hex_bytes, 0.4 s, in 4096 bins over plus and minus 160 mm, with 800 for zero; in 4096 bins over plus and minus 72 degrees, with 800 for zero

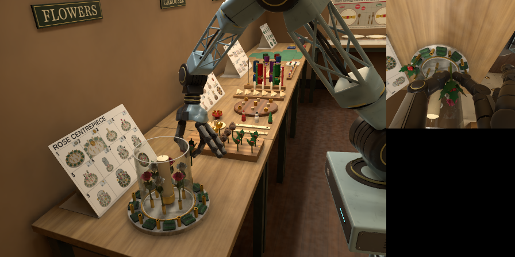R -47 530 973, -10 95 -28, 94 0 -34, 2, tips 0 -12 176, 30 116 164, 0 13 178, -30 117 163. Camera 692, -3 41 91, 100 7 0

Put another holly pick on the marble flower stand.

7FF7FC870800800800FF8800800800800800800800800800800800800
